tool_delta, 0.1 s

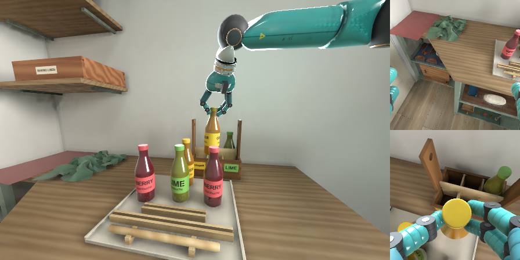R 69 9 486, -9 78 61, 99 -1 16, 19, tips 0 -18 145, 12 21 146, -12 17 145. L -423 -74 -36, -9 56 83, 100 3 9, 126, tips 0 75 145, 12 -74 147, -12 -74 147. Base. Head -39 9. Camera 300, 0 16 99, 100 0 0

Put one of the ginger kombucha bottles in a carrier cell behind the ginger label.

R533500511511500486485t500519492i500482493m500487495 L500500500 B500500500 E501500
